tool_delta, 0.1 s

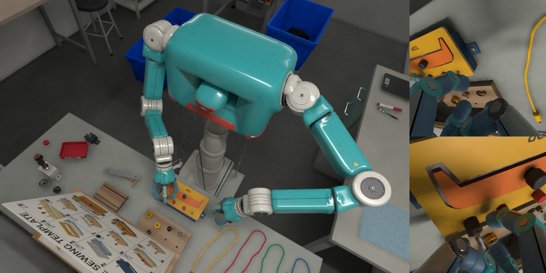R -81 954 337, 6 80 -59, 8 -59 -80, 0, tips 0 24 85, 20 0 123, 0 30 123, -21 0 123. L 116 890 256, -46 88 8, 87 47 -14, 0, tips 0 -23 85, 20 0 123, 0 -18 123, -20 0 123. Base. Camera 1855, 6 83 55, 100 -8 0

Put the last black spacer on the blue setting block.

R501506488t500500500i500500500m500499500r500500500 L497490508499495495500t500500499i500500500m500500500r500500500 B500500500
